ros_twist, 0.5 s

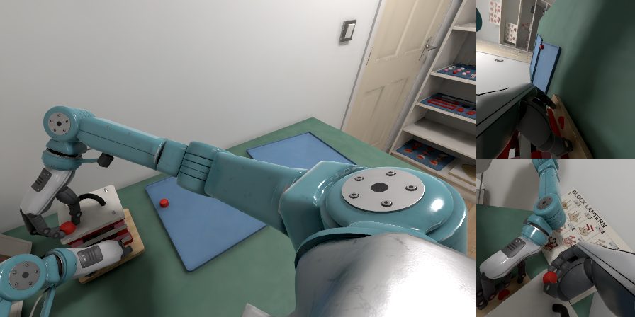R 594 -144 146, 0 -1 -100, 8 100 -1, 18, tips 15 30 124, 24 63 125, 6 62 124. L 538 -167 24, 46 -22 -86, 40 92 -2, 45, tips 11 -6 124, 14 -88 126, 6 -43 73. Base. Head -59 37. Camera 118 -73 560, 41 -68 -60, -86 -52 0

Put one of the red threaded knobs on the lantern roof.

right_twist: {linear: {x: -0.001, y: -0.002, z: -0.001}, angular: {x: -0.01, y: 0.00, z: -1.76}}
right_gripper: {position: 0.003}
right_thumb: {thumb_x: 0.000, thumb_y: -0.009, thumb_z: 0.003}
right_index: {index_x: 0.000, index_y: 0.003, index_z: 0.001}
right_middle: {middle_x: 0.002, middle_y: 0.002, middle_z: 0.002}
left_twist: {linear: {x: 0.000, y: 0.000, z: 0.000}, angular: {x: 0.00, y: 0.00, z: 0.00}}
left_gripper: {position: 0.046}
left_thumb: {thumb_x: 0.000, thumb_y: 0.000, thumb_z: 0.000}
left_index: {index_x: 0.000, index_y: 0.000, index_z: 0.000}
left_middle: {middle_x: 0.000, middle_y: 0.000, middle_z: 0.000}
cmd_vel: {linear: {x: 0.000, y: 0.000}, angular: {z: 0.000}}
head: {pan: 0.00, tilt: 0.00}
